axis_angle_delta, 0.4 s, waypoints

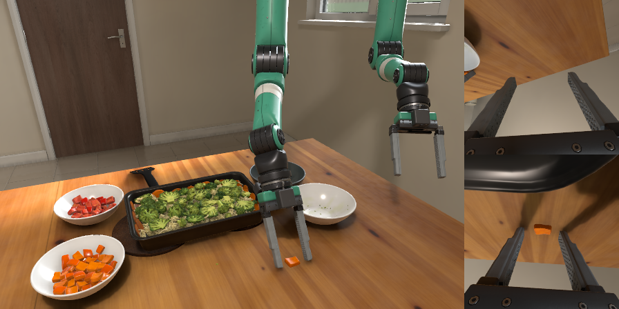R 387 -341 15, 58 -3 -81, 5 100 0, 53. L 366 -12 132, 58 -33 -74, 50 87 0, 80. Base. Camera 824 -635 468, -85 33 -40, 37 93 -2

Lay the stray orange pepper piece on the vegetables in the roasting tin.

right position: -0.1 0.0 0.0; rotation: -0.07 0.91 -0.40 0.1; gripper: 2.0
left position: 0.0 0.0 0.0
base: 0.0 0.0 0.0
